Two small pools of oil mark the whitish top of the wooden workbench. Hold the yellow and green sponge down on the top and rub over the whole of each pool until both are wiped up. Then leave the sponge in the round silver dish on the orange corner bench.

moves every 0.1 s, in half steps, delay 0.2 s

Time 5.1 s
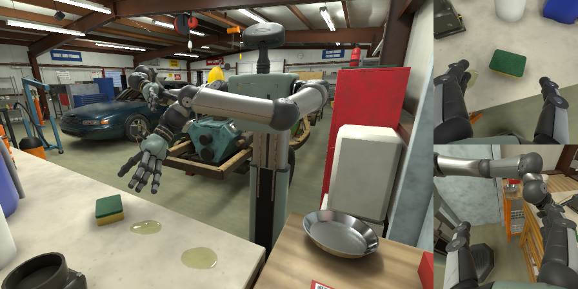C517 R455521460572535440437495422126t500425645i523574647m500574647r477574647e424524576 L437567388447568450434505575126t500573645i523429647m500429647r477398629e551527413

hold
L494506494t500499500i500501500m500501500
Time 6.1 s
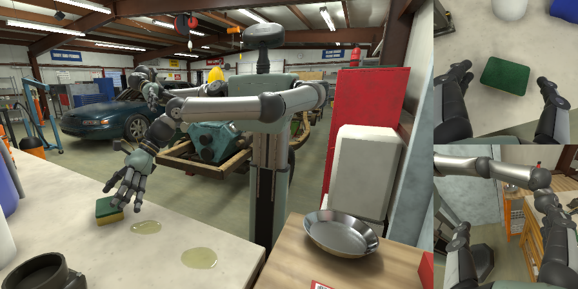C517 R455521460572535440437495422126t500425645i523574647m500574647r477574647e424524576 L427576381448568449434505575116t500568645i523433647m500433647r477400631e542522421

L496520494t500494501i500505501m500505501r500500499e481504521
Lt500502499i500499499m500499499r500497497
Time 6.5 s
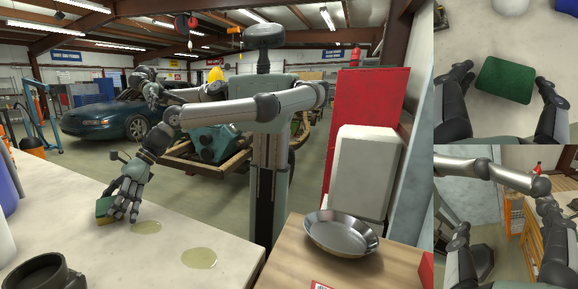C517 R456521460572535440437495422126t500425645i523574647m500574647r477574647e424524576 L425582379447568449434505575108t500563646i523437648m500437648r477401633e539523424

Lt500501499i500500499m500500499r500496496
L506498502t500498499i500503499m500503499
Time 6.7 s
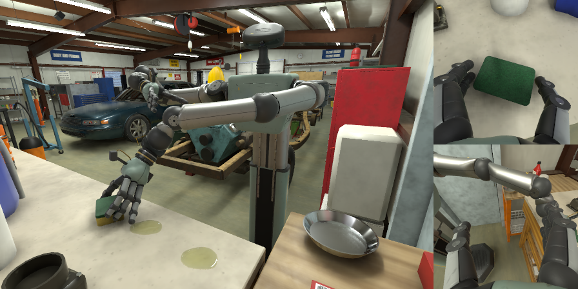C517 R455521460572535440437495422126t500425645i523574647m500574647r477574647e424524576 L425582379447568449434505575109t500564646i523437647m500437647r477401633e539523424

Lt500493500i500507500m500507500
Lt500490500i500509500m500509500
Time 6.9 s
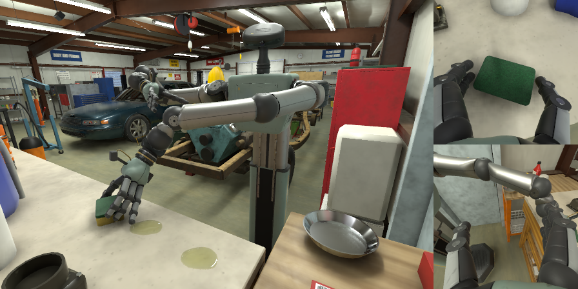C517 R456521460572535440437495422126t500425645i523574647m500574647r477574647e424524576 L425582379447568449434505575110t500565645i523437647m500437647r477402633e539523424

Lt500490500i500511500m500511500
Li500505500m500505500
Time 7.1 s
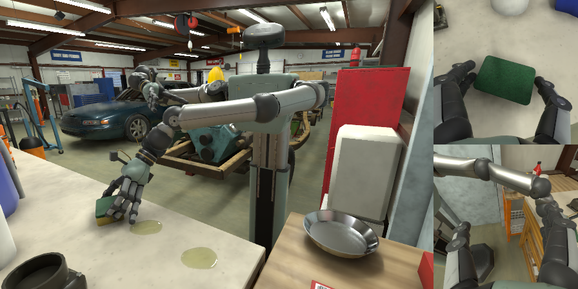C517 R456521460572535440437495422126t500425645i523574647m500574647r477574647e424524576 L425582379447568449434505575102t500561645i523441647m500441647r477402633e539523424

Lt500494500i500505500m500505500
Lt500502500r500496496
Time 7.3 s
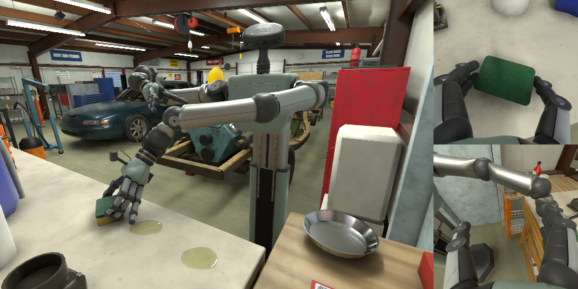C517 R456521460572535440437495422126t500425645i523574647m500574647r477574647e424524576 L425582379447568449434505575092t500556645i523448647m500446646r477402633e539523424

Lt500496500i500508500m500509500r500498498
Lt500489500i500512500m500514500r500502501
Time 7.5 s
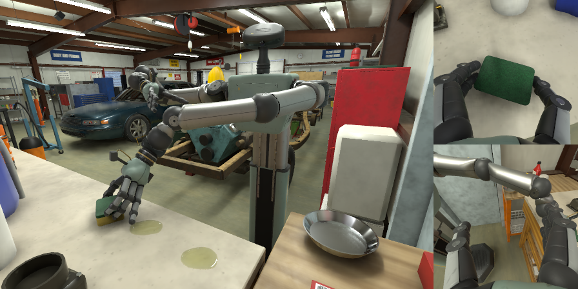C517 R456521460572535440437495422126t500425645i523574647m500574647r477574647e424524576 L425582379447568449434505575090t500554645i523449647m500447646r477402633e539523424

Lt500486500i500512500m500515500r500504503
Lt500487500i500510500m500513500r500505503
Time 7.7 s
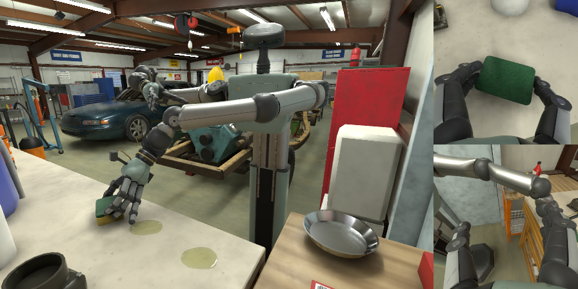C517 R456521460572535440437495422126t500425645i523574647m500574647r477574647e424524576 L425582379447568449434505575088t500555645i523453647m500449646r477403634e539523424

Lt500491500i500506500m500510500r500503502
Lt500494500m500507500r500501501
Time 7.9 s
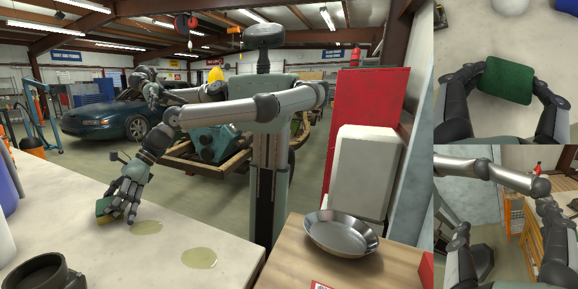C517 R456521460572535440437495422126t500425645i523574647m500574647r477574647e424524576 L425582379447568449434505575077t500550645i523460647m500455646r477408638e539523424

Lt500496500i500502500
Lr500496497
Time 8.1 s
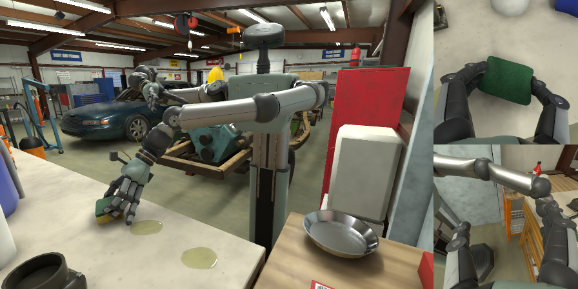C517 R456521460572535440437495422126t500425645i523574647m500574647r477574647e424524576 L425582379447568449434505575074t500548645i523462647m500456647r477412641e539523424

Lt500497500i500501500r500495496
L506498502t500498500m500505500r500494495
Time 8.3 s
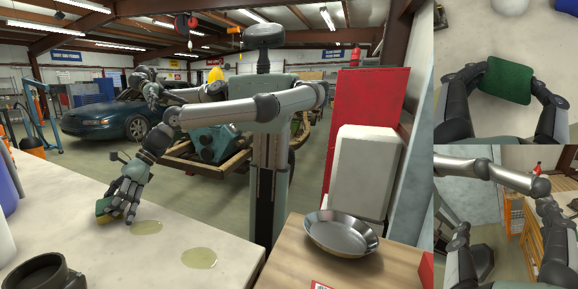C517 R456521460572535440437495422126t500425645i523574647m500574647r477574647e424524576 L425582379447568449434505575074t500548645i523462647m500456647r477411640e539523424

L506500502r500492494
Lt500498500i500500499r500491493
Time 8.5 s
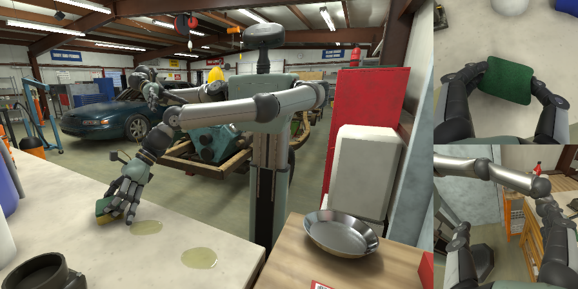C517 R456521460572535440437495422126t500425645i523574647m500574647r477574647e424524576 L425582379447568449434505575074t500548645i523462647m500456647r477411640e539523424

Lt500498500m500504500r500491493
L506498502
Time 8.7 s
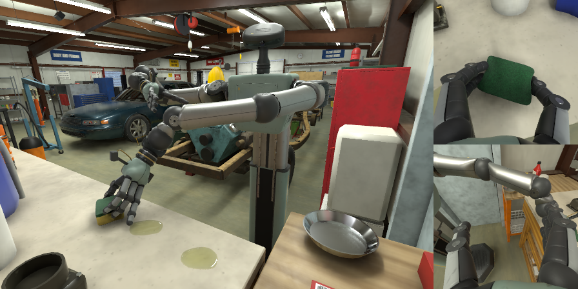C517 R456521460572535440437495422126t500425645i523574647m500574647r477574647e424524576 L425582379447568449434505575075t500549645i523462647m500456647r477409639e539523424

Li500501500r500493495
L508490500
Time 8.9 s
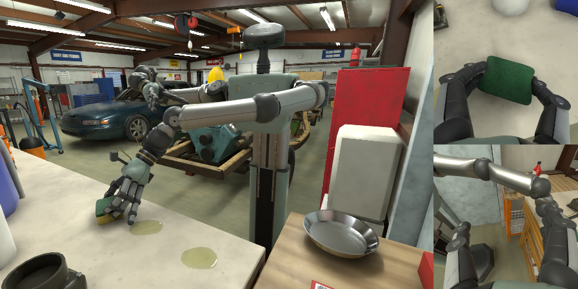C517 R456521460572535440437495422126t500425645i523574647m500574647r477574647e424524576 L425582379447568449434505575076t500550645i523461646m500456647r477406636e539523424

L512476497t500497500r500496496
L522464493i500501500r500498498
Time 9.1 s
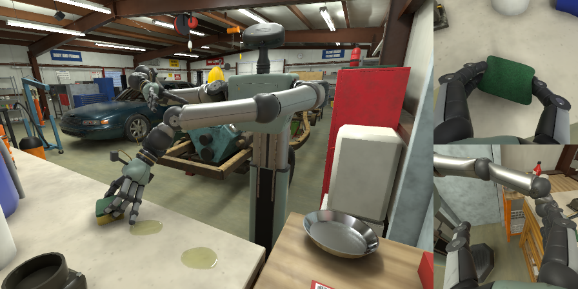C517 R456521460572535440437495422126t500425645i523574647m500574647r477574647e424524576 L426582379447568449434505575077t500551645i523460646m500456647r477403634e539523424

L535458486500498500500
L547468479500494500500
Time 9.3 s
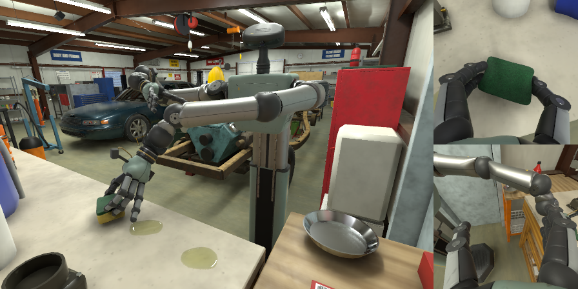C517 R455521460572535440437495422126t500425645i523574647m500574647r477574647e424524576 L427579378447568449434505575077t500551645i523461646m500456647r477401632e540522423

L557486475500490500500t500497500
L553498477500490500500
